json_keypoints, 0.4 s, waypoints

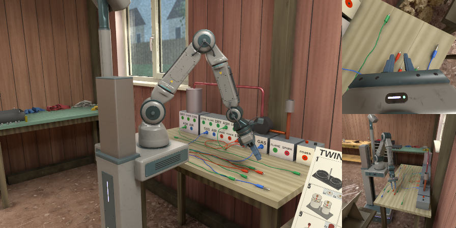R 350 -387 89, 22 -45 -87, -90 -44 0, 26. Base. Camera -765 -890 522, 71 67 -19, 68 -73 -2
{"arm": {"points": [324.4, -332.9, 192.7, 370.9, -377.1, 88.8, 329.9, -397.0, 88.9]}, "base": [0.0, 0.0, 0.000]}

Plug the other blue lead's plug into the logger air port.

{"arm": {"points": [231.6, -391.1, 161.5, 250.9, -452.5, 57.7, 205.3, -450.4, 58.0]}, "base": [-0.1, 0.0, 0.000]}
